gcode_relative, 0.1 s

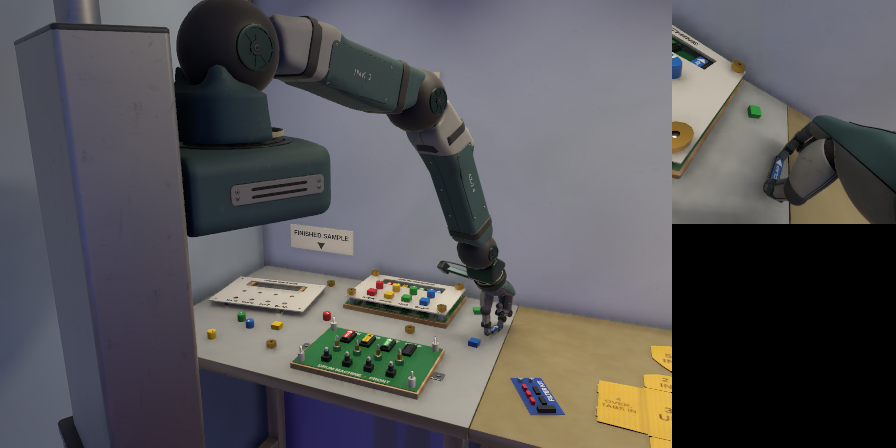R 705 95 15, 0 3 -100, 100 9 0, 20, tips 15 21 124, 16 69 125, 7 44 67. Base. Camera -223 -601 550, 56 79 -26, 81 -58 -1

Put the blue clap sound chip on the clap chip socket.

G91 G1 X-2.3 Y1.0 Z7.3 A0.0 B0.0 C0.0 S5.1
